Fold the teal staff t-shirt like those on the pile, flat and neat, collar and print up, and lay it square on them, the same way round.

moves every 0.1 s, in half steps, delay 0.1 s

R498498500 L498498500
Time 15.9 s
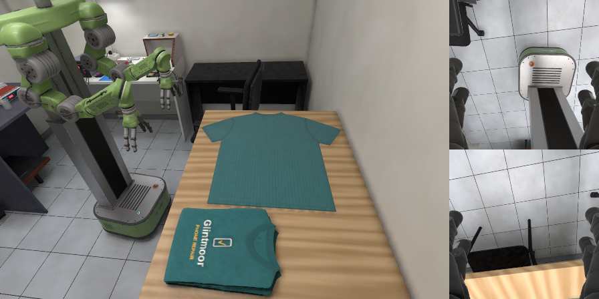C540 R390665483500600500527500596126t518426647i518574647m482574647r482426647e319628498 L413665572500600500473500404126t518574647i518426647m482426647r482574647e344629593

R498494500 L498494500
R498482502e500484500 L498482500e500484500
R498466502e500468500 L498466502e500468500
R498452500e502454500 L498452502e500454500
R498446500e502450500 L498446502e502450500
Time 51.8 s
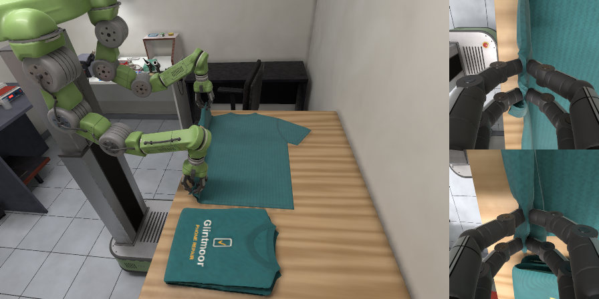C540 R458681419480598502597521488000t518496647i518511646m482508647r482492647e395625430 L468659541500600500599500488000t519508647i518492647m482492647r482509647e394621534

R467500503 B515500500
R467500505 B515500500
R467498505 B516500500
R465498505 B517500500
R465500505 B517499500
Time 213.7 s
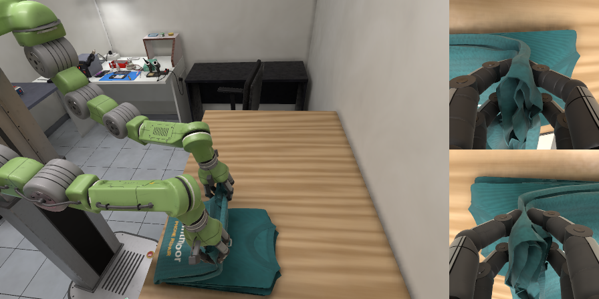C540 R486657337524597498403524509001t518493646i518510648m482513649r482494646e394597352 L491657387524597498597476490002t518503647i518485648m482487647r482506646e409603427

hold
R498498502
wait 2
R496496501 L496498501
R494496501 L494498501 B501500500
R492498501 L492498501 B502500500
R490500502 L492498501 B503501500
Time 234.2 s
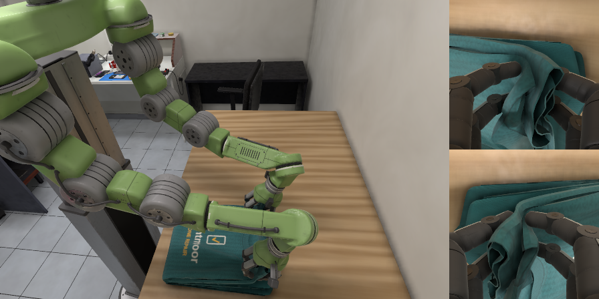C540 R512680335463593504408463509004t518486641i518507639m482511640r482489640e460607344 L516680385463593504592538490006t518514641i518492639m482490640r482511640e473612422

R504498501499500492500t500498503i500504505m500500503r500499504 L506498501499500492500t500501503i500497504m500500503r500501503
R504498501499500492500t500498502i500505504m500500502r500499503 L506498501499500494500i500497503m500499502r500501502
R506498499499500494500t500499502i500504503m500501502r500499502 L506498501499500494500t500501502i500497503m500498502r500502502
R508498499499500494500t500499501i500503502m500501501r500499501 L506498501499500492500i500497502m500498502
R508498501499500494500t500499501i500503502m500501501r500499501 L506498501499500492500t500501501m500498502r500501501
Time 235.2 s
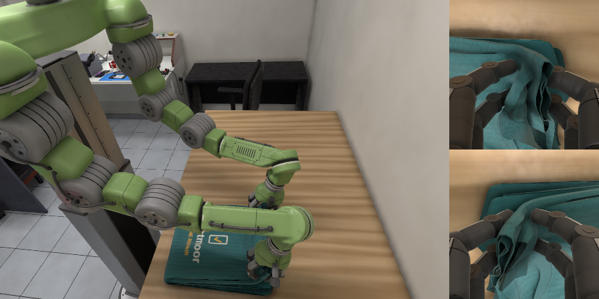C540 R516679334474596502404474510015t518483646i518514646m482515646r482484646e457610344 L521679384474596503596526490016t518517646i518484646m482484646r482517646e471614423

Rt500499501
Rm500501500 Lt500501501
hold
hold
Lt500499500
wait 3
L500498502500500498500
R498498500
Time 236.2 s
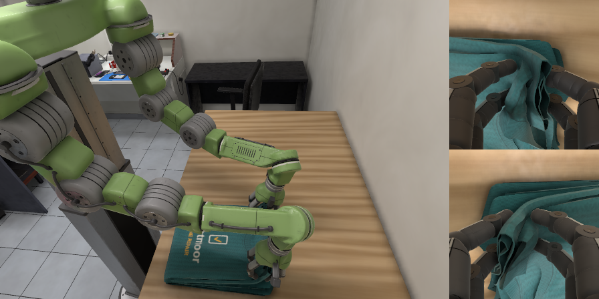C540 R516679334474597503404474510017t518482647i518515646m482516646r482484646e456610344 L521679384474597503596526490017t518517646i518484646m482484646r482517646e471614423

R500498500500500498500 L500500500
R502498500 L502500500498500498500
R502498500498500498500
R502498500 L502498502500500498500
R502498500500500498500 L504498501500500498500
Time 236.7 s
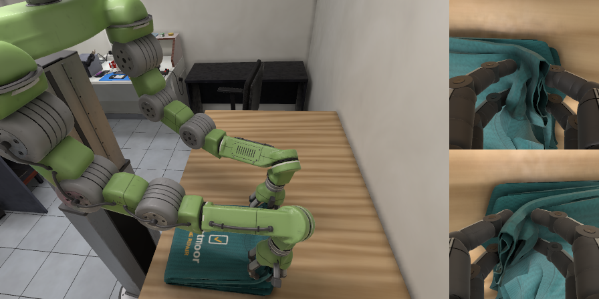C540 R517679334475597502404475510017t518482647i518515646m482516646r482484646e456610344 L522679384476597503596525490017t518517646i518484646m482484646r482517646e471615423

R504498501 L504498501
R504498501500500498500 L504498501500500498500
R504498501 L506498501
R504498501498500498500 L506498501498500498500
R504498501 L506498501
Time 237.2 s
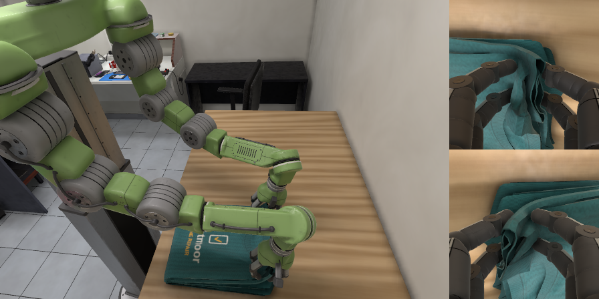C540 R519679334477597502403477510017t518482647i518515646m482516646r482484646e457610344 L524679384477597502597523490017t518517646i518484646m482484646r482517646e472614422

R506498501501500496500 L504500501501500496500
R506498501501500496500 L506498501501500496500
R506498499499500496500 L506498501499500496500
R508498499499500494500 L508498499499500494500
R508498499 L508500499
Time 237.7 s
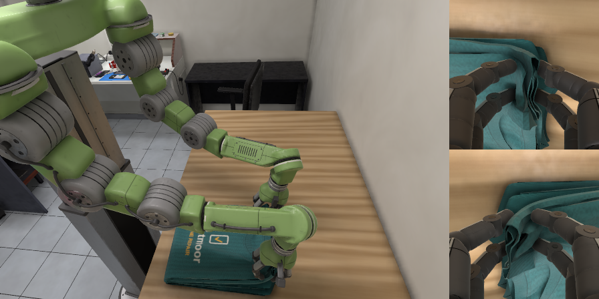C540 R522679334481598502402481510017t518482647i518515646m482516646r482484646e457610344 L526679384481598502598519490017t518517646i518484646m482484646r482517646e472615422

R508498499499500496500 L508498499499500496500
R510498500499500494500 L510498500499500494500
R510500502499500494500 L512498500499500494500
R510498500501500494500 L512498500499500494500
R512498500501500494500 L512498500
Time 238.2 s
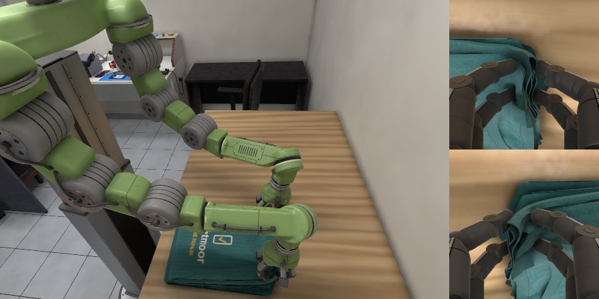C540 R525679333485599502402485510017t518482647i518515646m482516646r482484646e458611344 L530679383485599501598515490017t518517646i518484646m482484646r482517646e472615422

R512498498499500496500 L512498500501500496500
R514498498499500496500 L514498500501500494500
R514498500499500494500 L514500500499500494500
R514498500499500494500 L516498498499500494500
R516498500499500494500 L516498498499500494500
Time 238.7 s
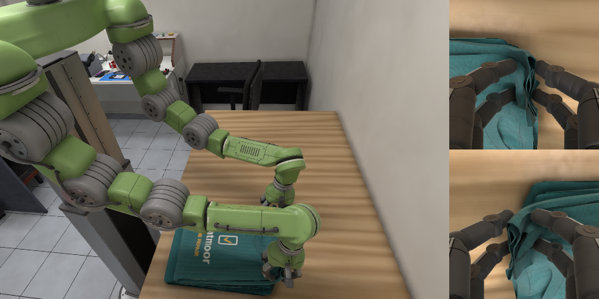C540 R529679333489599501401489510017t518482647i518515646m482517646r482484646e459610344 L534679383489599501599511490017t518517646i518484646m482484646r482517646e474614422

R516498498 L516498498
R516498498501500494500 L516498500499500496500
R516498498 L516498500499500494500
R508498499499500496500 L508500501t500505500i500493500m500494500r500505500
R502496500 Lt500511500i500488500m500488500r500511500
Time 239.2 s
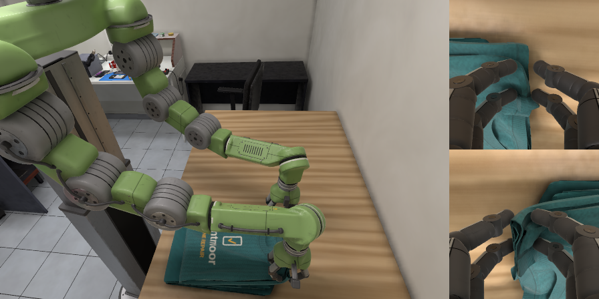C540 R534679332493600501401493510017t518482647i518515646m482517647r482484646e462609343 L539679383493600501599507490018t518518646i518484646m482484646r482517646e475614421

Lt500515500i500483500m500483500r500516500
hold
hold
hold
hold
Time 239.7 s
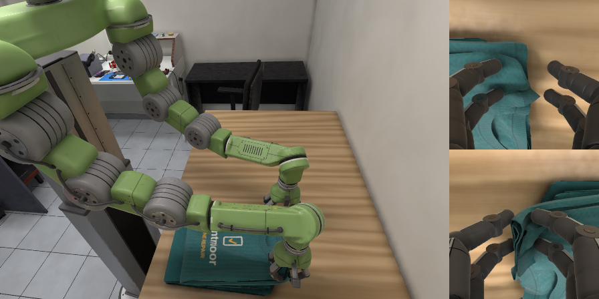C540 R534679332493600501401493510017t518482647i518515646m482517647r482484646e461609344 L539679383493600500599507490049t518533646i518467646m482467646r482533646e475614421

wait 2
Rt500488500r500490501
Rt500477501r500486502
Rt500477501r500485502
Rt500480500r500485501
Rt500489499r500486500
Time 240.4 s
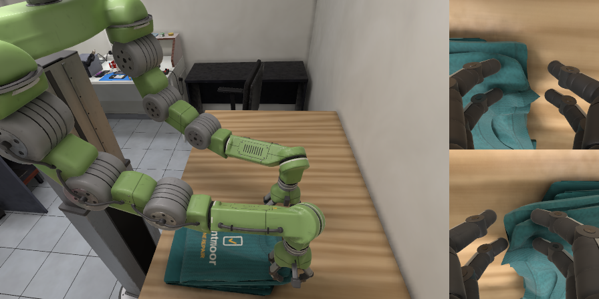C540 R534679332493600501401493510041t518458648i518515646m482517646r482469648e461609344 L539679383493600500599507490050t518533646i518467646m482467646r482533646e475614421

Rr500487499
Rm500499500r500488499
Rr500492499
hold
hold
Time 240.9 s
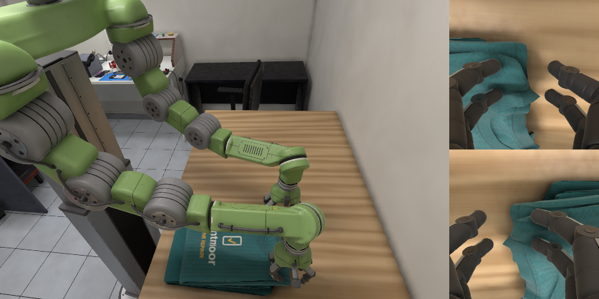C540 R534679332494600501401493510047t518452647i518515646m482516646r482453647e461609344 L539679383493600500599507490050t518533646i518467646m482467646r482533646e475614421

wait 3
R498492502t500506500i500515501m500515500r500505500 L498492500t500499500i500501500m500501500
R498486502t500511500r500510500 L498486500500500498500t500493499i500509499m500509499r500491499
R498480500500500498500t500512500r500512500 L498480502t500498500i500502500m500502500r500498500
R498478500501500496500t500512500i500506500m500506500r500512500 L498478502500500498500t500494499i500508499m500508499r500492499
R496474501t500503500i500497499m500497500r500504500 L500472500499500496500t500502501i500498501m500498501r500502501
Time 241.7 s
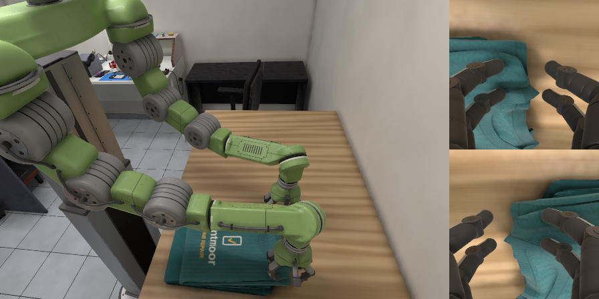C540 R534676332495600501401495510049t518465647i518529647m482530646r482464647e460609344 L539676383495600501599505490041t518529646i518472646m482472646r482529646e475613421

R496468501499500496500t500512497i500481494m500481495r500517496 L498470502499500496500
R494462501499500492500t500503500i500501500m500501500r500504500 L493464503499500492500
R492456501498500488500t500509498i500493498m500493498r500512497 L490456502500500488500i500498500m500498500
R484448502498500484500t500497501i500511502m500511502r500496501 L482450501498500484500
R475444504499500482500i500508501 L475444502499500482500
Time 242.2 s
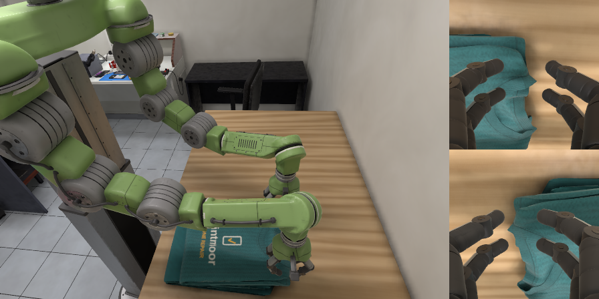C540 R533667332502600500401502510033t518473645i518522645m482523645r482475645e454611345 L538667383502600500599498490044t518530647i518470647m482470647r482530647e469614423

R469446503497500481500i500508502r500494502 L471444504499500482500
R469450505497500481500m500504501r500497501 L469448503499500482500
R469458505499500482500 L469458505499500482500
R469464503499500482500 L469464505499500482500
R467470503498500484500 L467470503499500482500
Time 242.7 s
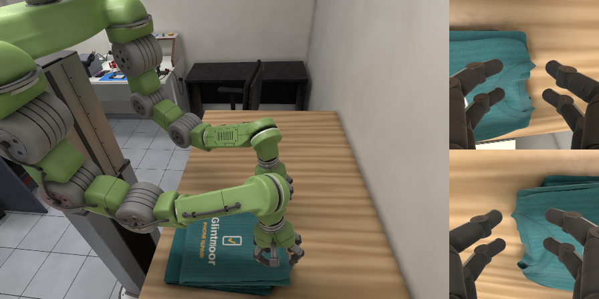C540 R526654333521598498403521510045t518470646i518530647m482530647r482470647e439617346 L531654383520598498597480490045t518530647i518470647m482470647r482530647e457617428

R465472505498500484500 L465472503499500482500
R463476504498500484500 L463476504498500484500
R463480504498500486500 L463480504498500486500
R463482504498500486500 L465484505498500486500
R467486505498500488500 L467486505498500486500
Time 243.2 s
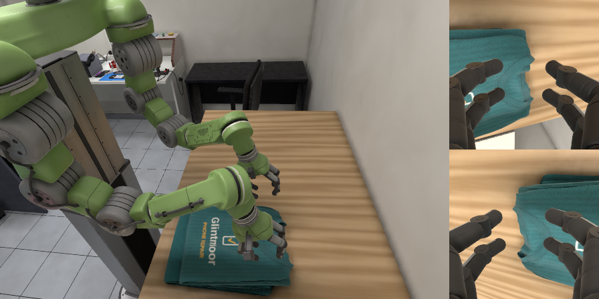C540 R517647334536593496407536509045t518470646i518530647m482531647r482470647e425622348 L522647384536593496593464490045t518530647i518470647m482470647r482530647e446621433

R469492503500500488500 L467492503500500488500
R473494504500500490500 L471494504500500490500
R481498503 Le484500510
L494498501
R500500500500500500500
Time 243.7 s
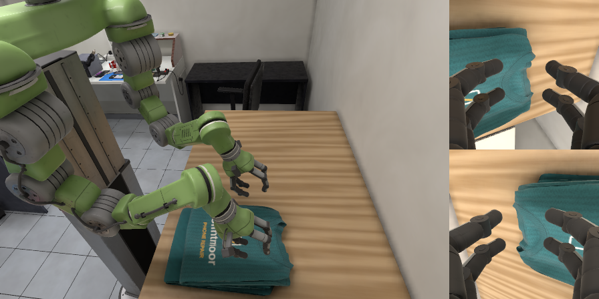C540 R511645335543590496410544509045t518470646i518530647m482531647r482470647e416624350 L516645385544590495589456491045t518530647i518470647m482470647r482530647e440622437

hold
hold
hold
B497500500
B489498500
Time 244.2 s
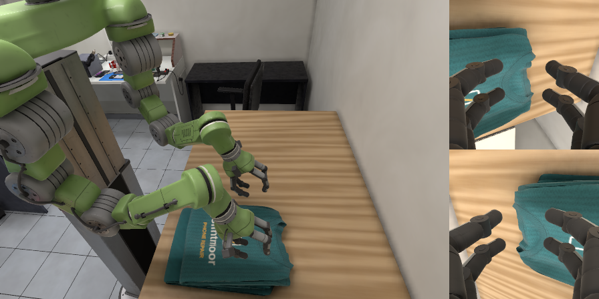C540 R511645335543590496410544509045t518470646i518530647m482531647r482470647e416624350 L516645385543590495589456491045t518530647i518470647m482470647r482530647e439622437

B476496500
B464494499
B453492499
B445490499
B439490500
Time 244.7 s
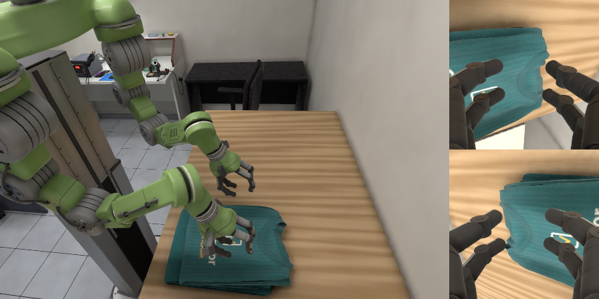C540 R494645337543590496410543509045t518470646i518530647m482531647r482470647e395624352 L499645387543590495590456491045t518530647i518470647m482470647r482530647e419622440

B437490499
B436489499
B438489499
R502500500 B443491499
B451492499
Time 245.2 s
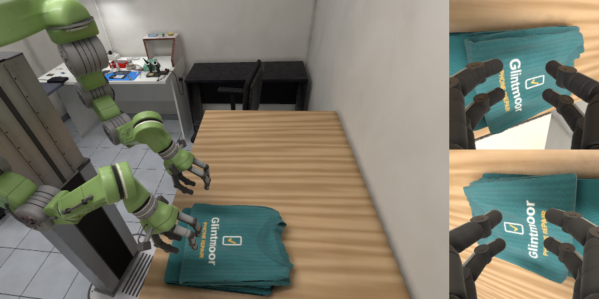C540 R460645340543590495411544509045t518470646i518530647m482531647r482470647e362624356 L465645390544590495589456490045t518530647i518470647m482470647r482530647e386622443

B460493500
B471495500
B483497500
hold
hold
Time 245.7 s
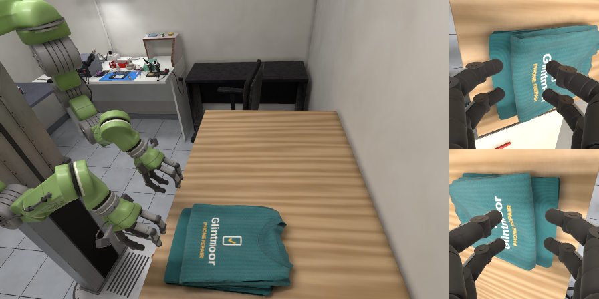C540 R442645342544590495411544509045t518470646i518530647m482531647r482470647e349624357 L447645392544590495589456490045t518530647i518470647m482470647r482530647e372622445

hold
hold
hold
hold
hold
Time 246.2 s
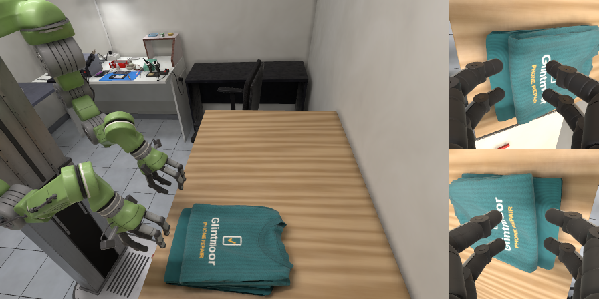C540 R444645342543590495410543509045t518470646i518530647m482531647r482470647e349624358 L449645392543590495589456490045t518530647i518470647m482470647r482530647e373622445

hold
hold
hold
R512506500499500504500 L509506497499500504500
R523510497501498508500 L517512495501498508500
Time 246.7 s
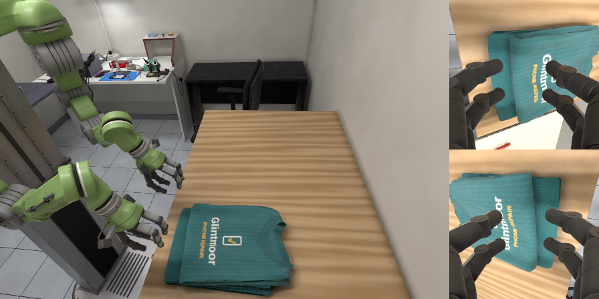C540 R444646342543590495410543509045t518470646i518530647m482531647r482470647e350624357 L449646392543590495590457490045t518530647i518470647m482470647r482530647e373622444

R529514496501498508500 L523514493501498508500
R531518495500500510500 L528516492500500510500
R533520495500500512500 L528520492500498512500
R535522495500498512500 L528522492500498512500
R535522497500498512500 L528524492500498512500
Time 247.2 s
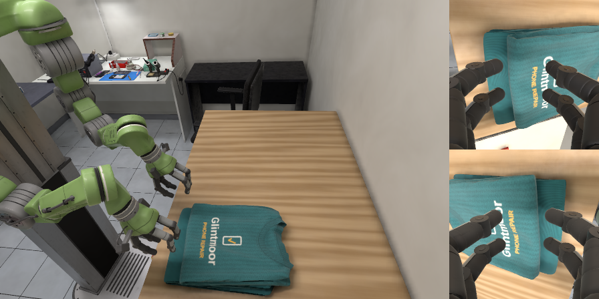C540 R452651340534594496406534509045t518470646i518530647m482531647r482470647e362621355 L456651389534594496594466491045t518530647i518470647m482470647r482530647e382620439

R533524497500498512500 L528526492500498512500
R533526497500498512500 L528526492500498512500
R533528495500498514500 L528528492500498514500
R531528495502498514500 L527530494500498516500
R529530496502498514500 L525530496500498514500
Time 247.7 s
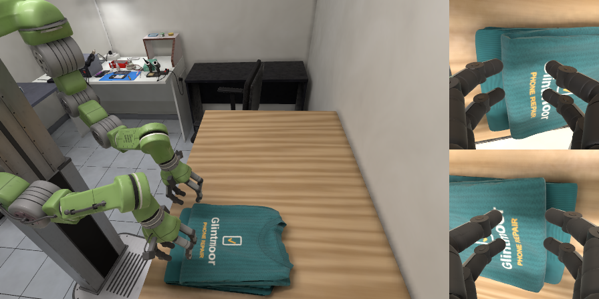C540 R462658339521598497403521507045t518470646i518530647m482531647r482470647e376616353 L464658387521598498597478493045t518530647i518470647m482470647r482530647e392618433

R527532498500498514500 L523532495502498514500
R523534497500498514500 L521532495502498514500
R518534499502498512500 L518534499500498514500
R516536498502498510500 L516538500500498512500
R516538500500498510500 L514538500500498510500
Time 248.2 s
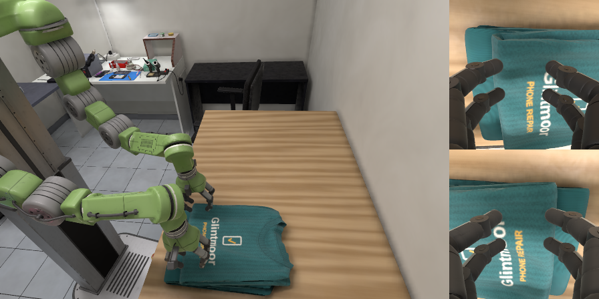C540 R468668338507600499400507505045t518470646i518530647m482531647r482470647e388611351 L469668386507600499600493495045t518530647i518470647m482470647r482530647e402615429

R512536500500498510500 L512536500501498508500
R508532501501500506500 L508532501501500506500
R502526500501500504500 L504526501501500506500
R498522502 L500522500
R498518500 L496520501
